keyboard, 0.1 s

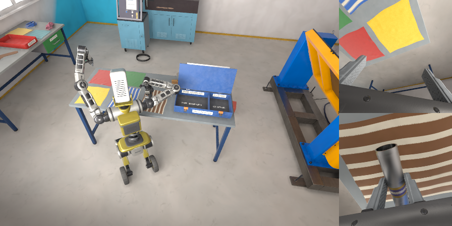R -160 1303 1430, 15 99 -3, 14 0 99, 33. L -725 963 1443, -22 94 26, -76 0 -65, 110. Base. Camera 1386, 2 73 68, 100 -2 0

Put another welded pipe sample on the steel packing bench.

R> f1 x9
